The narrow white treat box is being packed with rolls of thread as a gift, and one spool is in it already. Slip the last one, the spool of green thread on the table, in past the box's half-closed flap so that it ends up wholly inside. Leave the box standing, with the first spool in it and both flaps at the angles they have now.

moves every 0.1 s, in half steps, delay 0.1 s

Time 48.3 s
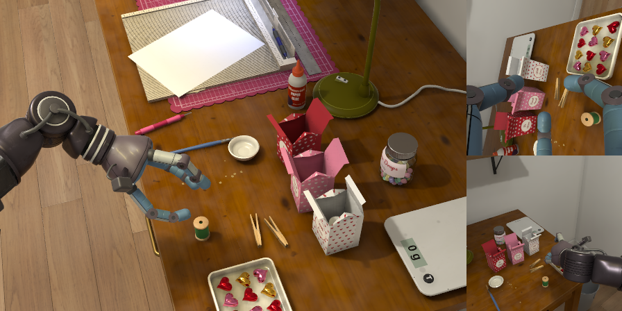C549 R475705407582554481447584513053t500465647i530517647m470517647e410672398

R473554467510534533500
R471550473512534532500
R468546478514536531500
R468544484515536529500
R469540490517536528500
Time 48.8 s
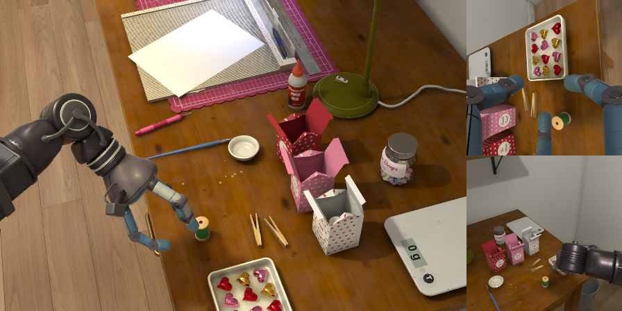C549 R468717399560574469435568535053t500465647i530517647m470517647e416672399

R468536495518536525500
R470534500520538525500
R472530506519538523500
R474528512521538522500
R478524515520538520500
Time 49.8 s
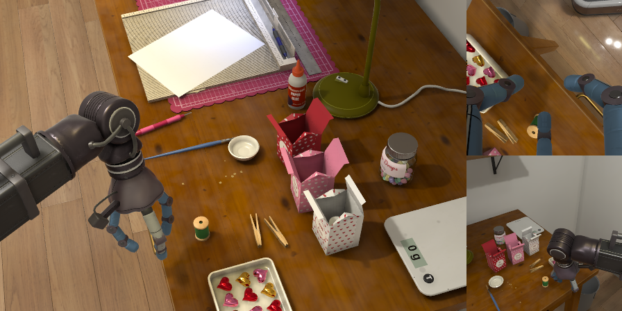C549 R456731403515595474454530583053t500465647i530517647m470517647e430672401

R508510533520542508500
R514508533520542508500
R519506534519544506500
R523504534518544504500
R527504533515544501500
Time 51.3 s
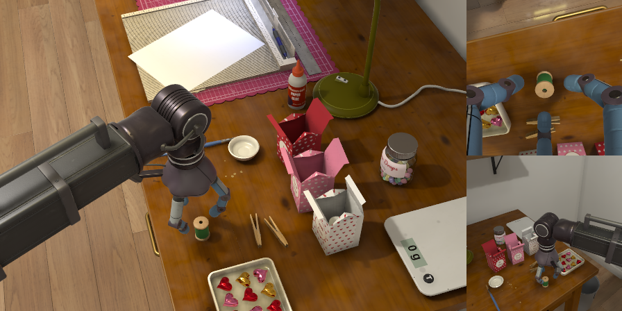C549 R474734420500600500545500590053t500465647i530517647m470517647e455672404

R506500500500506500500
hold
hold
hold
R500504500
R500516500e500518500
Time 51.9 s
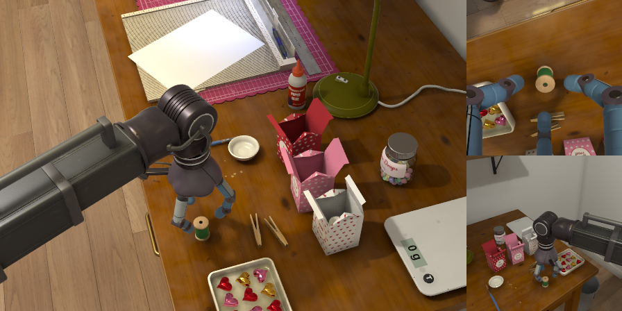C549 R475734420500600500550500587053t500465647i530517647m470517647e456672404

R500532500e500532500
R500544500e500544500
R500540500e500540500
R500524500
hold
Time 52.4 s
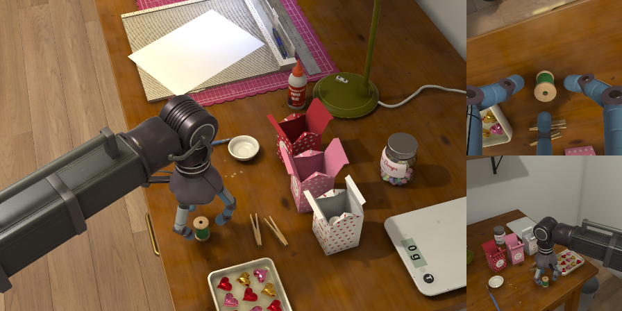C549 R475740420500600500550500587053t500465647i530517647m470517647e456678404

hold
R500500500
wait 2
Rt500505500i495497500m505497500
hold
Rt500506500i495497500m505497500
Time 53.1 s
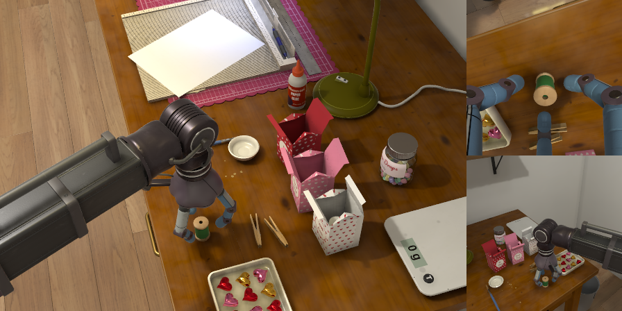C549 R475741420500600500550500587052t500466647i529517647m471517647e456679404

Rt500505500i495497500m505497500
Rt500505500i495497500m505497500
Rt500505500i495497500m505497500
Rt500505500i495497500m505497500
Rt500505500i495497500m505497500
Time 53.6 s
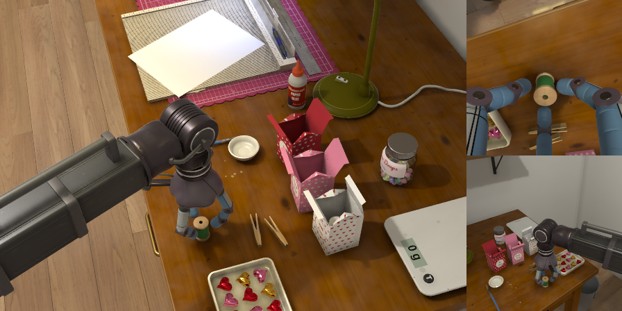C549 R475741420500600500550500587034t500475647i521512647m479512647e456679404

Rt500505500i495497500m505497500
Rt500505500i497499500m505497500
Rt500501500i497499499m503499499
Rt500504497i493496496m507496496
Rt500507496i489493494m511494494
Rt500509496i487493494m513493494
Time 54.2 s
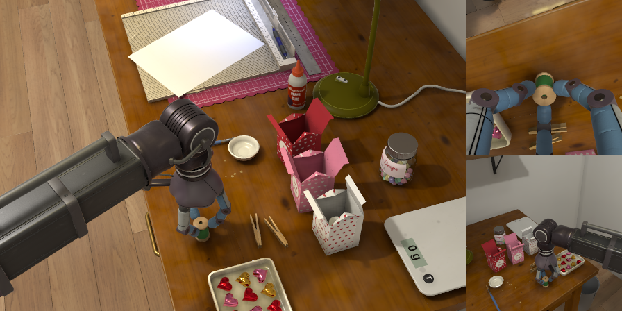C549 R475741420500600500550500587024t500480647i518510647m483510647e456679404

Ri488494494m512494494
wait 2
R500496500
R500488500e500488500
R500472500e500474500
R500456500e500458500
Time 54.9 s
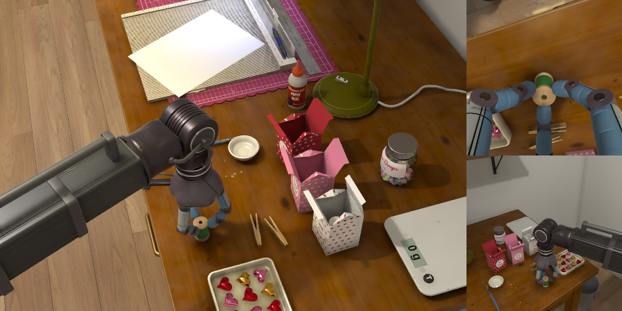C549 R475740420500600500550500587023t500480646i517509647m483510647e456679404

R500442500e500448500
R500430500e500444500
R500430500e500444500
R500430500e500444500
R500432500e500444500
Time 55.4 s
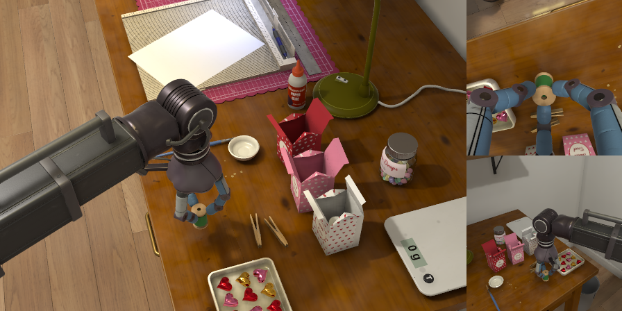C549 R475730420500600500550500587023t500480646i517509647m483510647e456668404

R500430500e500444500
R500430500e499444498
R499432498e499444498
R499430498e499444498
R500432500e499444498
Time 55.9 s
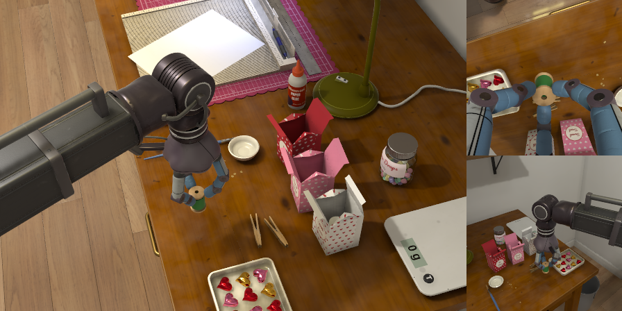C549 R475717420500600500550500587023t500480646i517509647m483510647e456656404

R500436500e500444500
R500444500e500446500
R500460500e500460500
hold
Ri488495495m512493494
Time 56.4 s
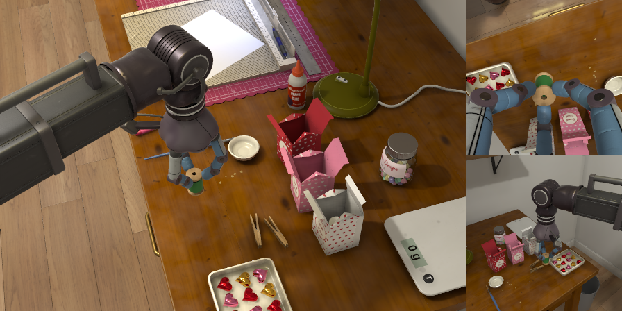C549 R475705420500600500550500587023t500480646i517509647m483510647e456644404

hold
hold
hold
R513500500500504500500
R529500498500510500500
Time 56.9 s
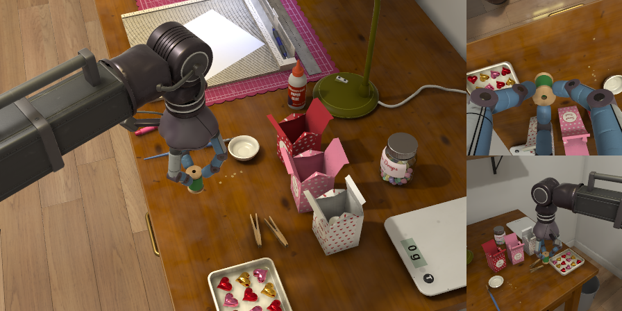C549 R475705420500600500550500587023t500480646i517509647m483509647e456643404

R561500497500520500500
R586500496500530500500
R607500496500536500500
R616500495500540500500
R618500495500540500500
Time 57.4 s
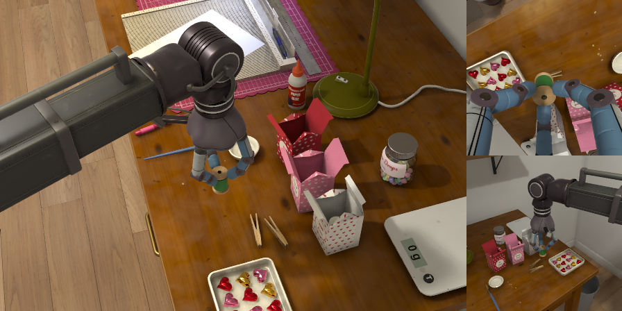C549 R488705419500600500562500578023t500480646i517509647m483509647e469643404

R618500495499540498500
R618500495499540498500
R618500497499540498500
R616500495500538500500
R607500496500536500500
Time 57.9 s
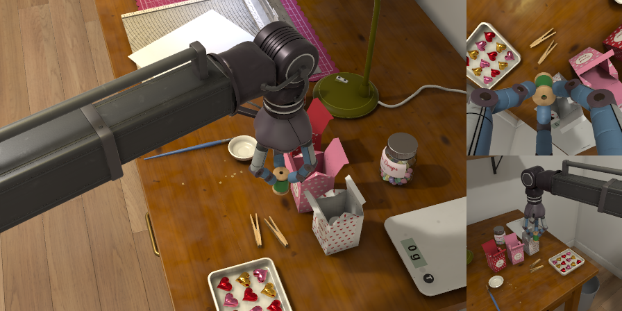C549 R514705418500600500583500556023t500480646i517509647m483509647e493643405

R592500496500532500500
R573500496500526500500
R552500498499518498500
R533500498499512498500
R517500500
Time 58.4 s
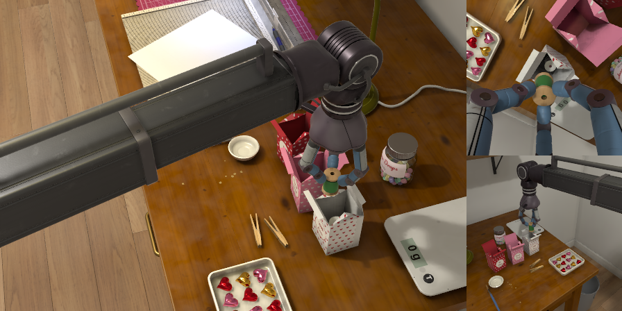C549 R533705417500600500593500536023t500480646i517509647m483509647e512643405

hold
hold
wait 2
R500510500e501510497
R500526500e501526497
R500546500e501542497
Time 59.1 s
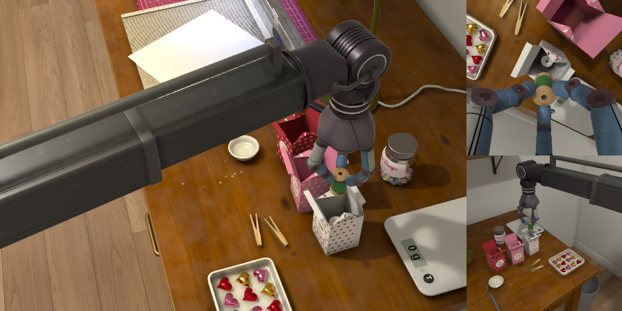C549 R536705417500600500594500533023t500480646i517509647m483509647e513643405

R500560500e501552497
R500568500e501556497
R500568500e501556497
R500562500e501556497
R500548500e501548497
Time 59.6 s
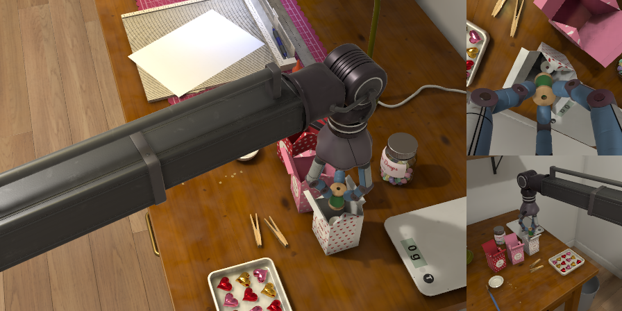C549 R536716417500600500594500533023t500480646i517509647m483509647e513654405

Rm513494494
hold
hold
Rt500507497i490495495m511495495
Rt500503499i496498498m505498498
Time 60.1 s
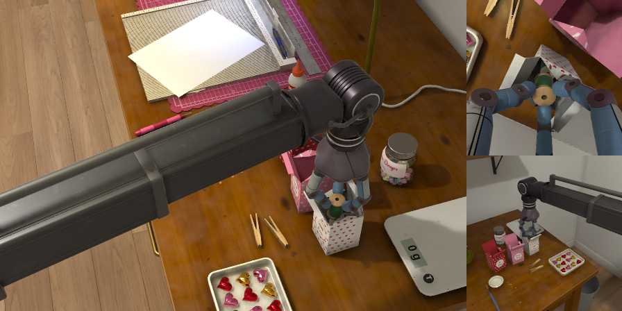C549 R536722417500600500594500533023t500481646i517509647m483510647e513660405

Rt500499500i501500500m499500500
Ri501501500m499500500
Rt500498500i501501500m498500500
Rt500498500i501501500m498501500
Rt500497500i502501500
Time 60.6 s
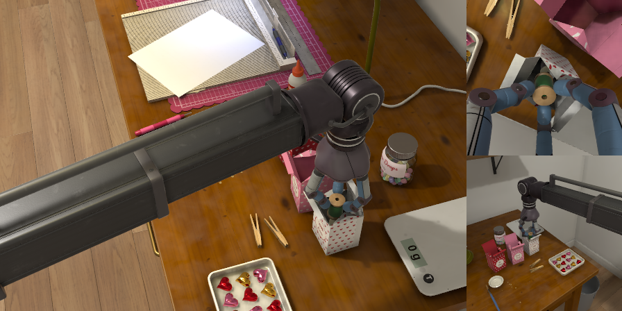C549 R536722417500600500594500533027t500479646i519510647m481511647e513660405

Rt500499500i502501500m498501500
Rt500499500
hold
hold
hold
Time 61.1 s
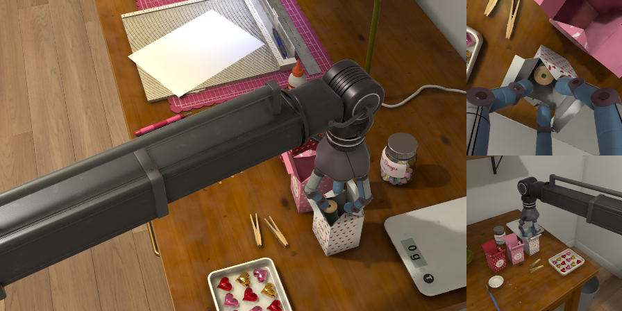C549 R536722417500600500594500533031t500476647i521512647m479512647e513660405

hold
R500490500e499490498
R500474500e499476498
R500454500e499458498
R497440499e501448497
R497430499e501444497
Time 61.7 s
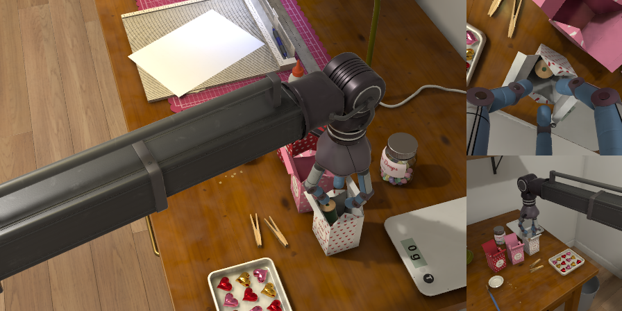C549 R536717417500600500594500533032t500476647i521512647m479512647e513657405

R500430500e501444497
R500432500e502444499
R500438500e502444499
R500450500e501450497
hold
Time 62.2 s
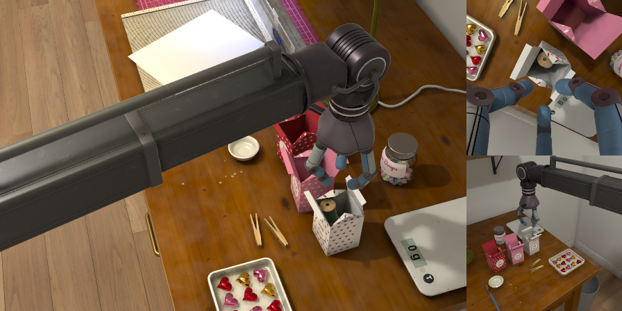C549 R535705417500600500594500533032t500476647i521512647m479512647e513644405

hold
hold
R489502493t500499500
R473500484t500494500i505503499m495503499
R446500471t500488500i510506499m490506499
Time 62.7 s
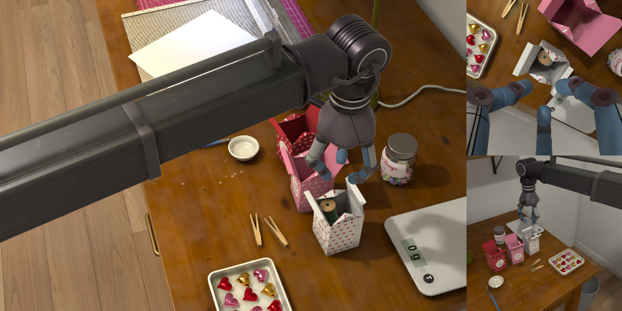C549 R535702417500600500594500533032t500476647i521512647m479512647e513641405

R428500461t500487500i512507500m488507500
R424500458
R433500463i505503500
R453500473501500502500
R470500483t500499500
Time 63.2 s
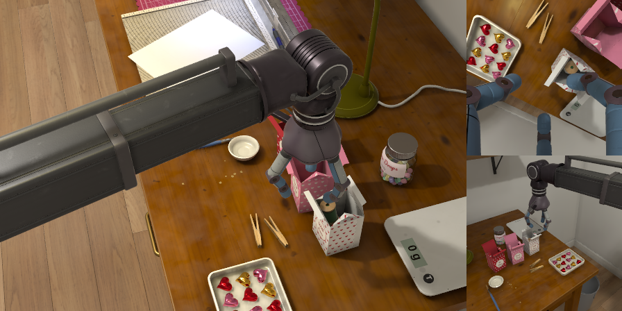C549 R521702409501600500594500533060t500462647i533519647m467519647e500641398

R486500490
hold
hold
R500500500
hold
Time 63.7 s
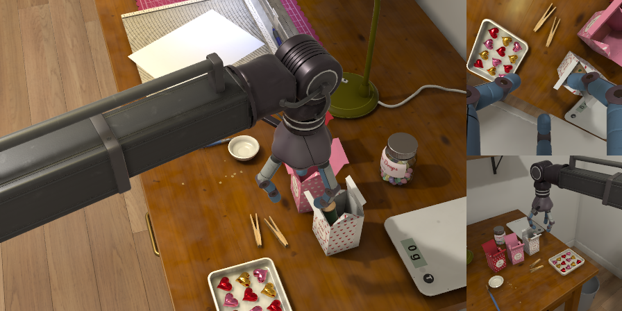C549 R518702408500600500594500533061t500461647i534519646m467519647e496641396

hold
hold
hold
hold
hold
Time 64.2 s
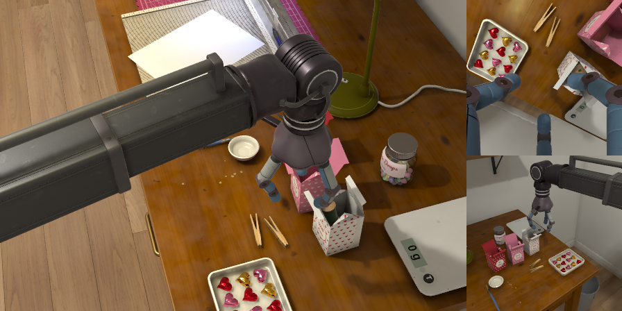C549 R518702408500600500594500533061t500461647i534519646m467519647e496641396

done
